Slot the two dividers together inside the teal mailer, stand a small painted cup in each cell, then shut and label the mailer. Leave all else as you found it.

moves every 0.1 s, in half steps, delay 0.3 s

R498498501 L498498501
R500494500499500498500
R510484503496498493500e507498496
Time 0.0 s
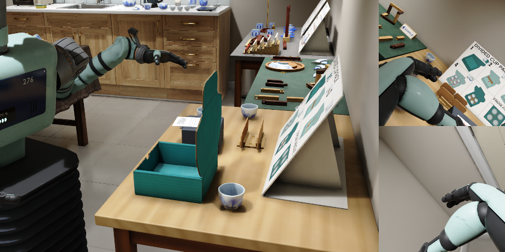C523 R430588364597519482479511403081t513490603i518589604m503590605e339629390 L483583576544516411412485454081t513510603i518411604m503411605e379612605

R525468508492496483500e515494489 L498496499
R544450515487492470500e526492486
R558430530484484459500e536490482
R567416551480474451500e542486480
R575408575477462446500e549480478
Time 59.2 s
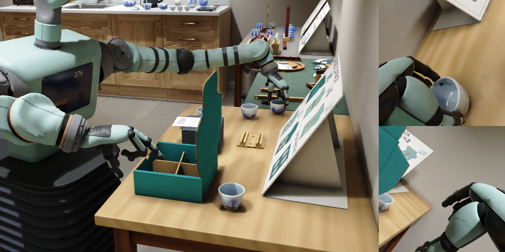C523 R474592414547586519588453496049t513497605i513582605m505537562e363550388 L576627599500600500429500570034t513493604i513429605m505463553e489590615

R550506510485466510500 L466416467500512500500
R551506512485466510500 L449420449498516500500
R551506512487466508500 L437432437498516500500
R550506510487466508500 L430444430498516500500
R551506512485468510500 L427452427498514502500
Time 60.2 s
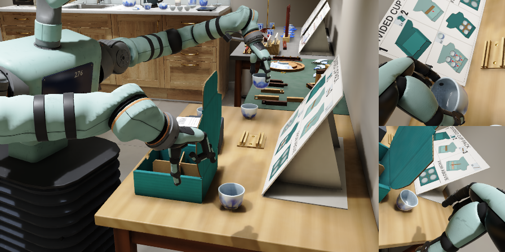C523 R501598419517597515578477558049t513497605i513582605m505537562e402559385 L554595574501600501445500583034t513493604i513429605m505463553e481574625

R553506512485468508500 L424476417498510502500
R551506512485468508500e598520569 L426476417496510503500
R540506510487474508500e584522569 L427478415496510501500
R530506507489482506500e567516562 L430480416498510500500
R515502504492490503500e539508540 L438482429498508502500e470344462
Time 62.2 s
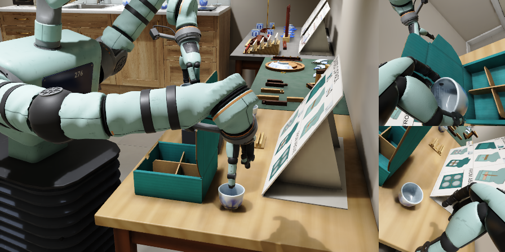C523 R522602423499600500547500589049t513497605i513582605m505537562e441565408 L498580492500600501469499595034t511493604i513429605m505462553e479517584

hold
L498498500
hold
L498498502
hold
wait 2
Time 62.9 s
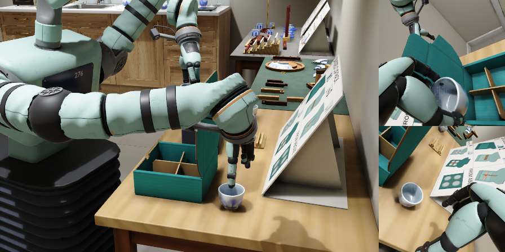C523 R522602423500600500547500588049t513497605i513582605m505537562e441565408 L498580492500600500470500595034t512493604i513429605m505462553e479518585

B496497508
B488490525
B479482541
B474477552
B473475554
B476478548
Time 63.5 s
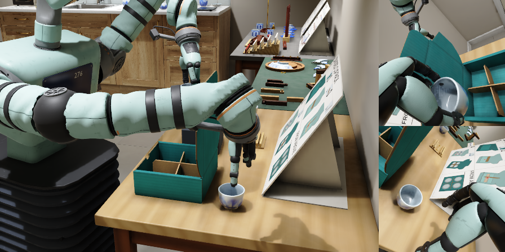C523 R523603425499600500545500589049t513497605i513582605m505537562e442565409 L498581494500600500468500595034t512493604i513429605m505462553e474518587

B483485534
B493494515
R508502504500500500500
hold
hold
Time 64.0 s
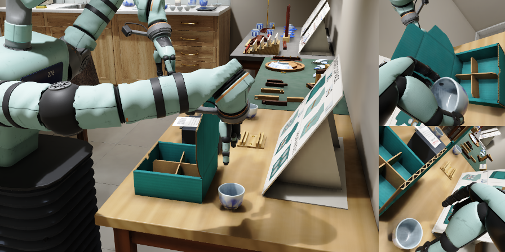C523 R519601446500600500527500596049t513497605i513582605m505537562e445566416 L481579509501600500451500587034t512493604i513429605m505462553e445518596

hold
hold
hold
hold
Lt502483498
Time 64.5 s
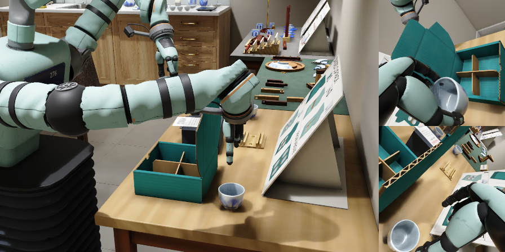C523 R520602448500600500527500596049t513497605i513582605m505537562e445565415 L483580510500600500450500587034t512493604i513429605m505462553e444518596

hold
hold
L500492508500498500500
L509486526500494500500
L519476551500488500500
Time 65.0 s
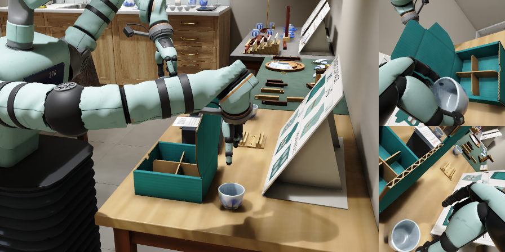C523 R520602447500600500527500596049t513497605i513582605m505537562e445565415 L483580509500600500450500587034t513493604i513429605m505462553e444518596

L526466581500482500500
L528462608500478500500e466528572
L524466621502476498500e460536578
L514478621502476498500e464552578
L506498610502480500500e474566575
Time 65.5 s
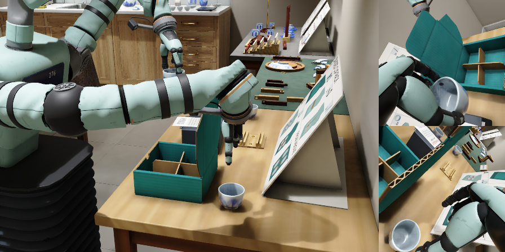C523 R520602447500600500527500596049t513497605i513582605m505537562e445565415 L487576520500600499443501582034t513493604i513429605m505462553e441521606

L501518588502486502500e489576561
L497532558e502570542
L493534526504500500500e511554525
L490528505504504500500e521550515
L488526493502508500500e544576508
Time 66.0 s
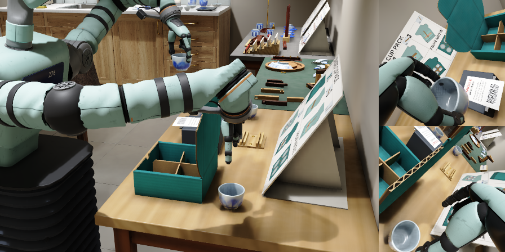C523 R520602448500600500527500596049t513497605i513582605m505537562e445565415 L491574550500600498428501570034t513493604i513429605m505462553e433539628

L487528481502514500500e562598497
Re504504506 L486534469502518500500e573608484
L484530455502522500500e574598470
L483520447500524500500e568576458
L481514447500522500500e558556455
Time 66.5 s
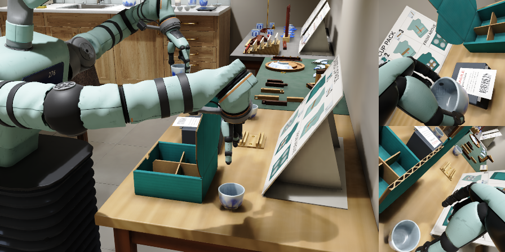C523 R520602447500600500527500596049t513497605i513582605m505537562e445565415 L490583551500600499432500574034t513493604i513429605m505462553e442560632

L484506457500516498500e544540462
L487502471500512498500e529528474
L493500488
L496498496
hold
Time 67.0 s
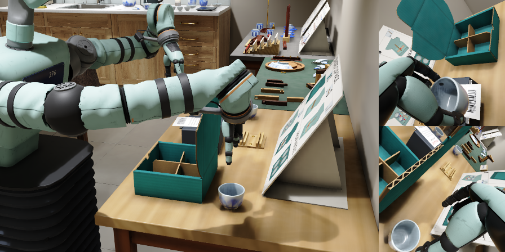C523 R520602447500600500527500596049t513497605i513582605m505537562e445565415 L486589539500600500448500585034t513493604i513429605m505462553e458578622

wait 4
L496496500
hold
hold
L498498496
L501502478
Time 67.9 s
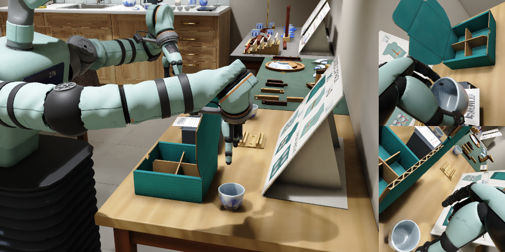C523 R520602447500600500527500596049t513497605i513582605m505537562e445566415 L485589537500600500450500587034t513493604i513429605m505462553e460579621

L506506456
L514510433
L520512415
L523512405e561524405
L521510403e553526403
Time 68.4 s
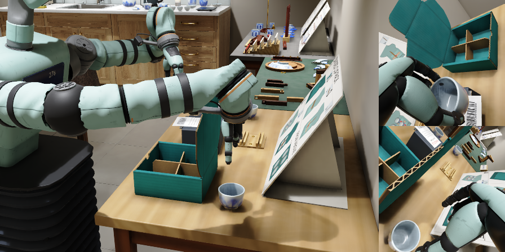C523 R520602448500600500527500596049t513497605i513582605m505537562e445566415 L487591531500600500450500587034t513493604i513429605m505462553e464580617

L523510403e543522402
L525510403e533520404
L525514407e525522409
L522518415t500483499
L522524427
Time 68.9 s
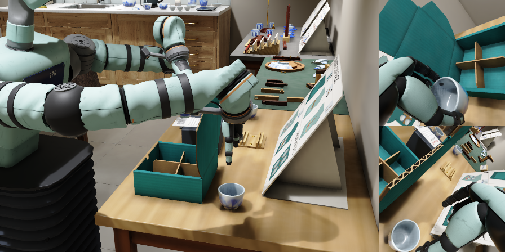C523 R520602447500600500527500596049t513497605i513582605m505537562e445566415 L494595505499600501450499587034t513493604i513429605m505462553e478584593

L519530441
L514542459
L509552472
L505560486
L500566496
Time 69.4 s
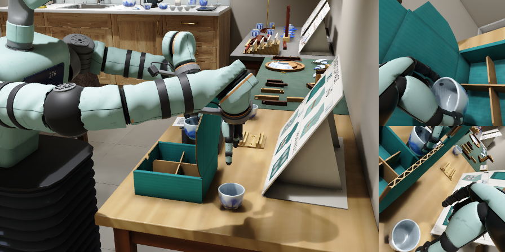C523 R520602447500600500527500596049t513497605i513582605m505537562e445566415 L501603485499600501450499587034t512493605i513429605m505462553e483588573

L498566502498500500500e478558503
L498562502e478552503
L498548502
L496530500t501487499i501512499
L498514500t500496500i500504500
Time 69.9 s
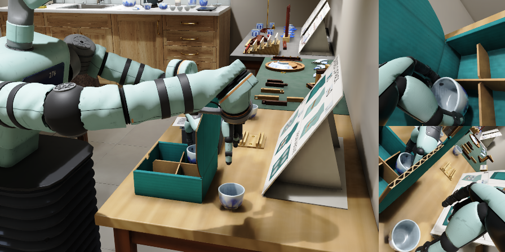C523 R520602447500600500527500596049t513497605i513582605m505537562e445565415 L502620482499600500450500587034t512493605i513429605m505462553e479601570

Lt500501500i500499500
L498498502i500499500
Lt500502500i500498500
Lt500502500i500498500
Lt500505500i500496500m500500501
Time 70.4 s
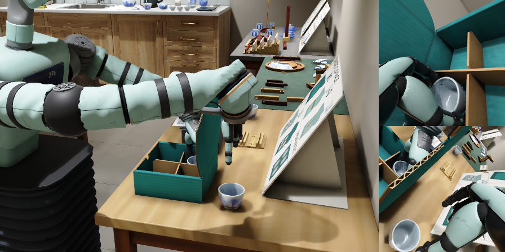C523 R520602447500600500527500596049t513497605i513582605m505537562e445565415 L502627482500600500450500587037t512494605i513427605m505462553e476606571

Lt500504500m500501504
Lm500502506
Lm500501506
Lm500500505
Lm500500504
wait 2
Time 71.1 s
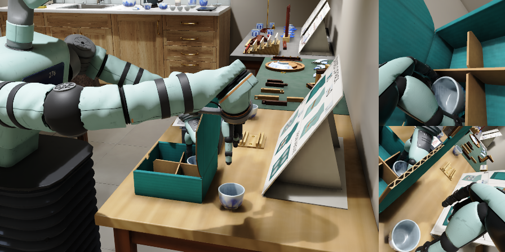C523 R520602447500600500527500596049t513497605i513582605m505537562e445565415 L502627482500600500450500587043t512499605i513423605m505464559e476606571

R496510502500502498500 L498476502
R496526502e500530498 L498452502t501503500i500496500
R496538498 L496430504498498500500t501504500
R498546498 L493420510494498500500
R498538500 L489422525486496497500i500499500
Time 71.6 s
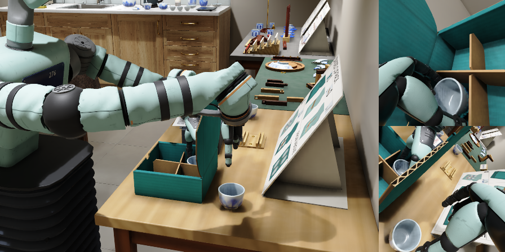C523 R520604447501600500528500596049t513497605i513582605m505537562e444566415 L502624483500600500450500587043t512499605i513423605m505464562e477605571

R498526502500498502500 L484432543480492497500
R496510502 L487446565478490497500
R496500502 L495460586476490497500e469520587
L501470596476488495500e455530596
L505476602476486495500e445528601
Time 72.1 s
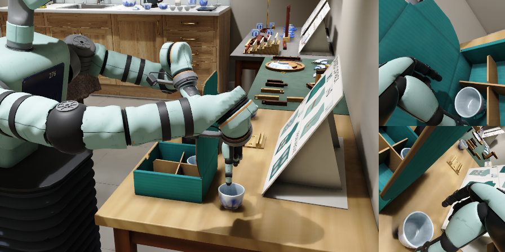C523 R521614447500600500527500596049t513497605i513582605m505537562e445573415 L500605489502599488446511583049t513503605i513419605m505464562e480597578

L509480605476484495500e435526599
L511480605478484493500e427526590
L511476601478484491500e424524578
L511474593478484491500e427524562
L508478573484486493500e444520541
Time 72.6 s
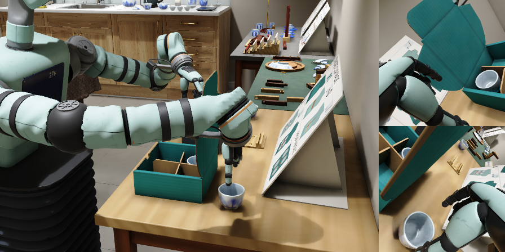C523 R520614447500600500527500596049t513497605i513582605m505537562e445574415 L501597515511594467437533571049t513503605i513419605m505464562e467603604

L507484548488488495500
L505490524
hold
hold
hold
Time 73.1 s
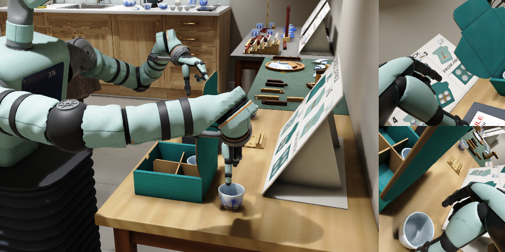C523 R520614447500600500527500596049t513497605i513582605m505537562e445573415 L504592534521586454432547557049t513503605i513419605m505464562e450608619

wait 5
R494512500
R494528500
R496538500
R496544500t500502500i500496500
R496540500t500508500i500491500
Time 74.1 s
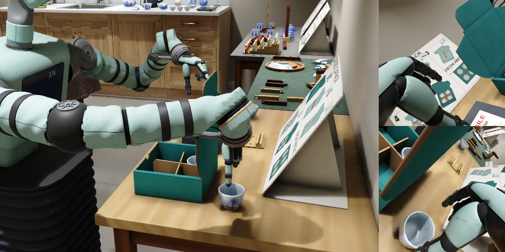C523 R520615447500600500527500596049t513497605i513582605m505537562e445574415 L504592535521586454432547557049t513503605i513419605m505464562e449608620

R496528500t500511500i500487500
R496512500t500511500i500494500
Rt500503500i500495500
Ri500496500
Rt501507500i501489500m500500498
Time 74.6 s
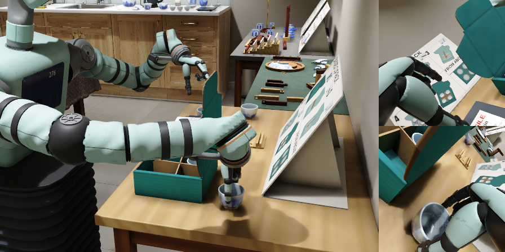C523 R520626447499600500527500596042t513502605i513576605m505537562e444580416 L504592535521586454432547557049t513503605i513419605m505464562e449608620

Rt501515499i501483499m500500497
Rt501516499
Rt500518499i501483498m500500497
Rm500500497
hold
Rm500500497
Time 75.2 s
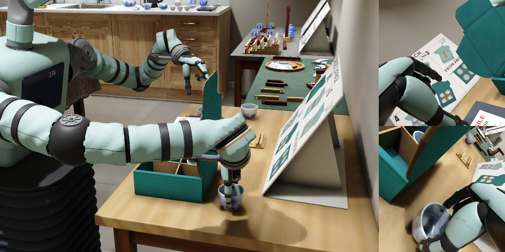C523 R520627447500600500527500596035t513506605i513570605m505537560e444580416 L504592535521586454432547557049t513503605i513419605m505464562e449608620

R496494500 L498498504
R496482496 L501504520506504500500
R493466490t501517498m500500498 L504510538512508503500
R486454469500504498500 L509520563520510507500e481478527
R477452447500506500500 L512524581526514509500e478472531
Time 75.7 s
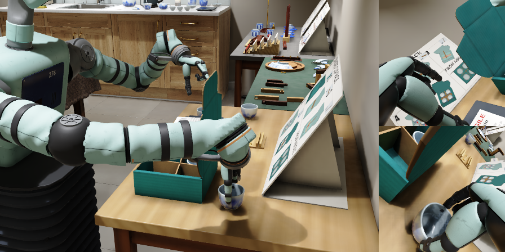C523 R520626447500600500527500596035t512506605i512570605m505537555e444580416 L504592536521587455432546557049t513503605i513419605m505464562e449608620

R468460426500508500500m500501499 L511524589528516509500e481468527
R461472412500512500500 L513524593528516507500e483468525
R451478409500514500500 L511526593528514507500e487470519
R442478417502516502500 L511530591530514510500e493472516
R427472442502520502500e419480432 L510538583530516508500
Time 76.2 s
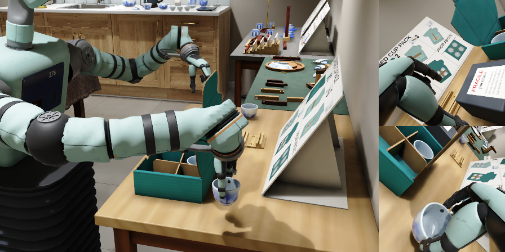C523 R515616434501600500532500595035t512506605i512570605m505537553e439576406 L508599556511595471438529573049t513503605i513419605m505464562e443602627

R411472471500524500500e405474431 L506548572528516507500
R404470503500528500500e401468441 L501544552522512505500
R406472529502530502500 L498534530516508503500
R429478560502530502500 L499520514510504503500
R459482586502528502500
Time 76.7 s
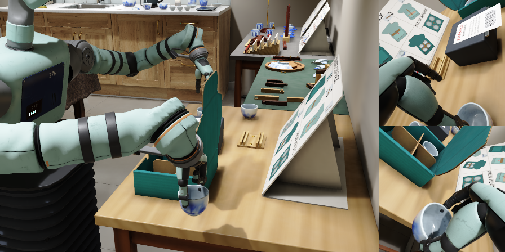C523 R496610418501600499550500587035t512506605i512570605m505538553e418571387 L510610579501600494448506585049t513503605i513419605m505464562e439596632

R483486599502524502500
R497488604502522500500
R509492601502522500500
R517496593502520500500
R532502582502516500500
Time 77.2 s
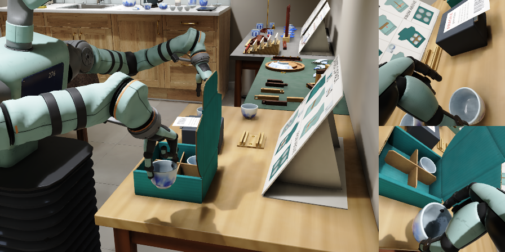C523 R484605438500600499571501570035t512506605i512570605m505538553e405563381 L510614582500600500450500587049t513503605i513419605m505464562e439596632

R542506568502512498500
R539506550500508498500
R530506534500506498500
R515502517
R502498504
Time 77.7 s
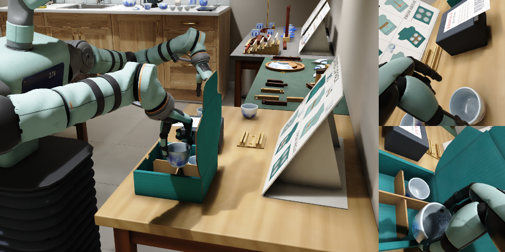C523 R492606461500600500581500559035t512506605i512570605m505538553e422563391 L510614582500600500450500587049t513503605i513419605m505464562e439596632

R498496498500500500500
hold
R498498500
R498500500
R504514496
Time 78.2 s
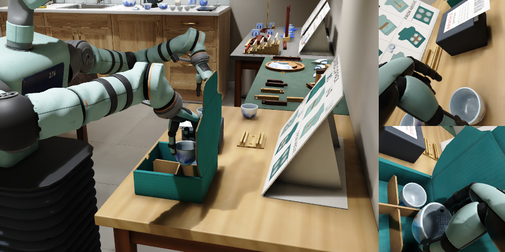C523 R495607464500600500582500557035t512506605i512570605m505538553e428563395 L510614582500600500450500587049t513503605i513419605m505464562e439596632

R512530495
R510542495
R504548498
R500548498
R498544498
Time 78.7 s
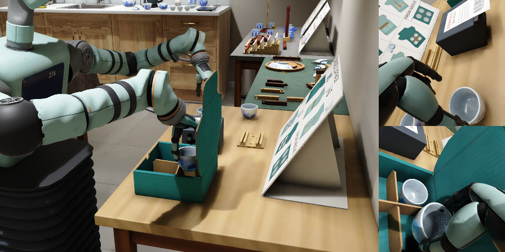C523 R497611464500600500582500557035t512506605i512570605m505538553e429566395 L510614582500600499450500587049t513503605i513419605m505464562e439596632

R496534500
R496522500
R494514504e502504502
R490508505t500513500i501487499
R492500504t500504500i500496500
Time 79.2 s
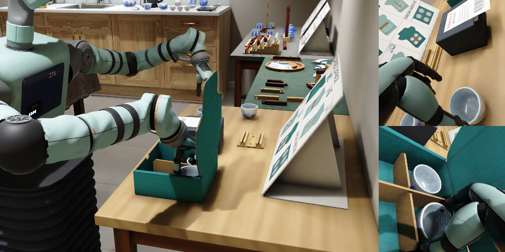C523 R498624463500600500582500557035t512506605i512570605m505538553e429573395 L510614582500600499450500587049t513503605i513419605m505464562e439596632

Rt500499500i500501500
R496498500t500499500
Rt500498500i500502500
Rt500498500i500502500
Rt500496500i500505500m500500501
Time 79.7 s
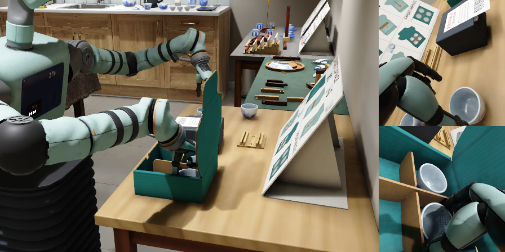C523 R497626464500600500582500557037t512505605i512571605m505538553e429574396 L510614582500600499450500587049t513503605i513419605m505464562e439596632

Rt500497500m500499505
Rt501499500m500500505
Rm500500505
Rm500500505
hold
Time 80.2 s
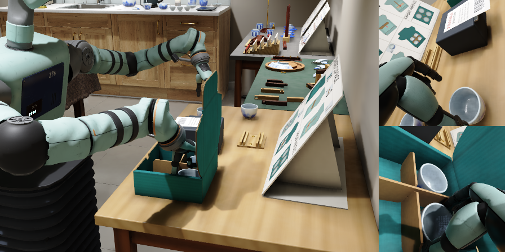C523 R496626464500600500582500557043t512501605i512576605m505537556e429574396 L510614582500600499450500587049t513503605i513419605m505464562e439596632

hold
R498478500m500500501 L496510498
R498456498t500502500i501498500m500500501 L496526498
R494438498500498498500t500508500i501492500 L496538498
R490428495502496496500t500511500i501489500 L498544498t499498500i500503500
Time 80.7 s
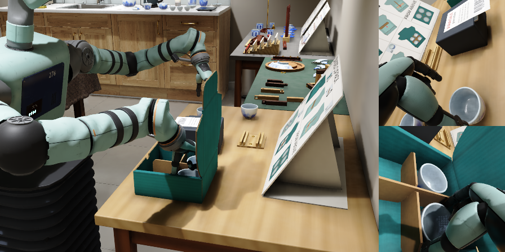C523 R496626464500600500582500557043t513501605i512577605m505537562e429574396 L510615582500600500450500587049t513503605i513419605m505464562e439596632

R485434487504490492500t500511500i500488500 L498538500t499492500i500508500
R475446479507484486500t500509500i500495500 L496528500t500489500i500512500
R466460464509480484500t500503500i500495500 L496512498t500489500i500510500
R457472450509476482500t500501500 Lt500496500i500504500
R451486433509474482500t500499500i500499500 L498496498t500499500i500503500
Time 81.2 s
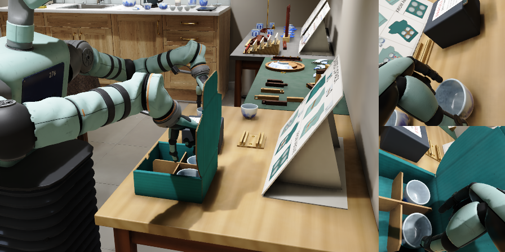C523 R495610463505600502579495562026t513512605i513565605m505537562e426566393 L510626582500600499450500587042t513499605i513424605m505464562e437603630

R448498421509474482500t500504499i500495499m500500499 Lt501492500i501509500m500500498
R448506415511474483500t500502500i500499500m500499500 Lt501485499i501516499m500500497
R452510415511474483500t500504499i500496499 Lt501484499
R456510420509474482500t500501500i500502500m500500501 Lt500482499i501517498m500500497
R462510426509474484500 Lm500500497
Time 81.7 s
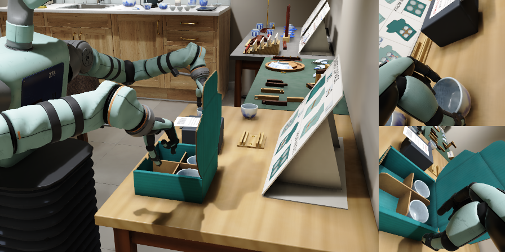C523 R483605447520597513560477576021t513516604i513561605m505537562e405567381 L510627582500600499450500587036t513495605i513429605m505464561e436604630

R471508440509480486500
R480506457507484488500 Lt501483498m500500497
R489502475
hold
Lm500500498
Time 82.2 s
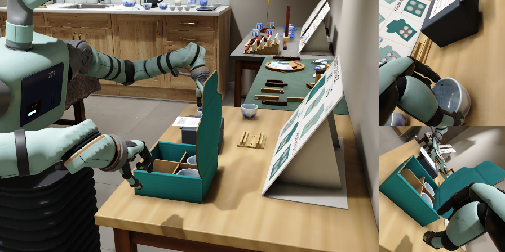C523 R474607428531591526538463585019t513517604i513562605m505537563e384571376 L510627582500600499450500587035t512494605i512430605m505464557e436604630

hold
R496498500502500500500
Lt501483499m500499499
R498494500500500500500 L498492500
R498480502e502514502 L498480500e500466508
R496466502e500514506 L496464500500500498500e495434512
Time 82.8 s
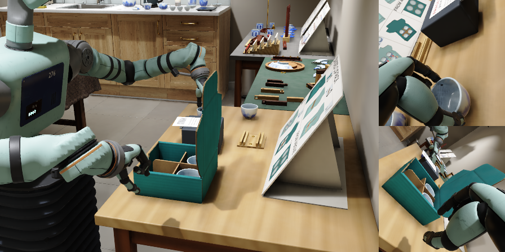C523 R473608426531591528536461585020t513517604i513562605m505537563e383572376 L510627582500600500450500587035t512494604i512430605m505463554e437604630

R494454500500500498500e499502510 L494452502e493422510
R494446500e501496510 L494444502e498420508
R496446500e505492510 L498446500e502428504
R500450500e505486510 L500450500e502438502
R502460500e505484510 L500458500e500450500
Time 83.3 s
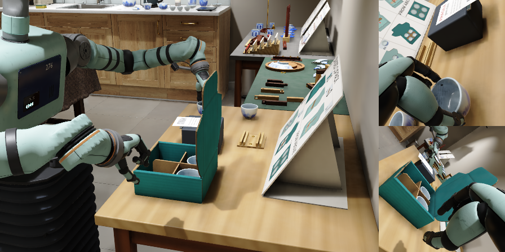C523 R473601426532591528535461585020t513517604i513562605m505537563e382573377 L510620582501600500450500587035t512494605i512430605m505463553e435592632

R500466500e503482510 L498464500e498458498
R498464500e503480510 L498462500e498458496
R496458500e503478512 L498458500e500452496
R496456500e503476512 L498456500e500450496
R498458500e505476512 L498458500e500452496
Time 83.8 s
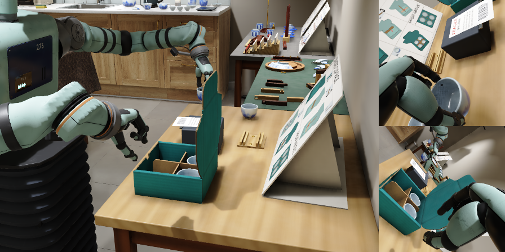C523 R473589426532591528535461585020t513517604i513562605m505537563e383569379 L510608582500600500450500587035t512494605i512430605m505463553e435575633

R500460500e507476512 L498458500e500452496
R500464500e505478514 L498462500e500454496
R498476500500500502500e505484514 L498474500e500462496
Re505498510 L498488500500500500500e502478496
hold
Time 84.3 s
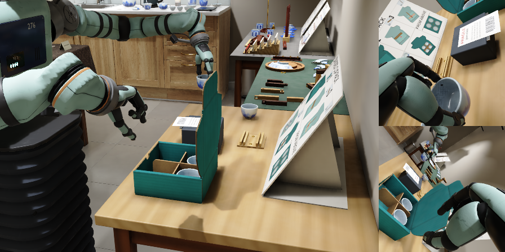C523 R473578426532591528535461585020t513517604i513562605m505537563e383562383 L510597582500600500450500587035t512494605i512430605m505463553e435562632

hold
hold
R498494500 L498494500500500500500
L496496498
L491498483
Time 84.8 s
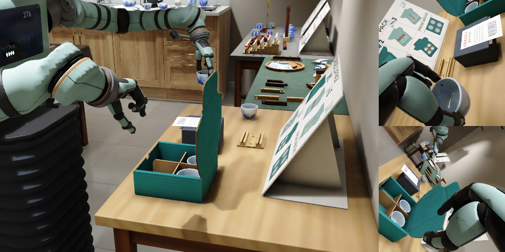C523 R473575426531591528536461585020t513517604i513562605m505537563e384561385 L510594582500600500450500587035t512494605i512430605m505463553e434556632

L486500463
L481504437
L476506417
L471504406
L469502402500500498500
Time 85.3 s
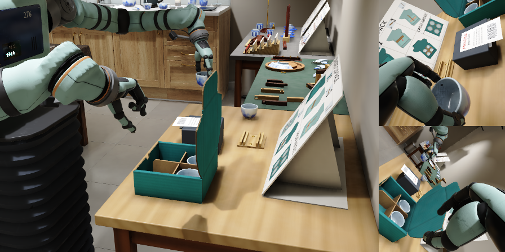C523 R473575426531591528535461585020t513517604i513562605m505537563e384560385 L509595578500600500450500587035t512494605i512430605m505463553e435557632

L469500404
L469498404
L469498404
L469498404e539528446
L469498404e539530440
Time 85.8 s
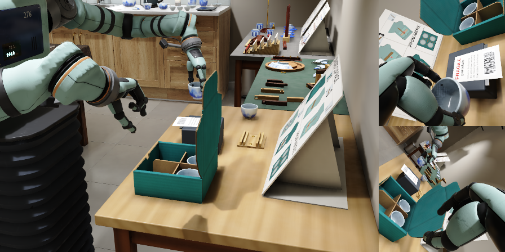C523 R473575426531591528535461585020t513517604i513562605m505537563e384560385 L502597553501600501450500587035t512494605i512430605m505463553e441561625

L467498404e537526436
L467498404e536522434
L467498404e534520426
L469502408e530520423
L470504414e526518425
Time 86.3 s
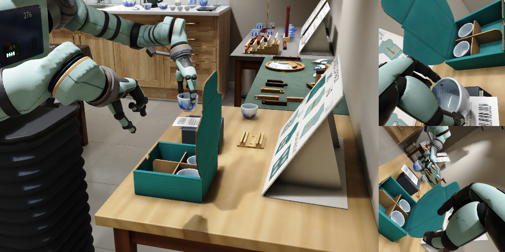C523 R473575426531591528536461585020t513517604i513562605m505537563e384560385 L496598529500600501450500587035t512494605i512430605m505463553e452568611

L474506427e518518433
L477506439
L481510445
L481518449
L484524461
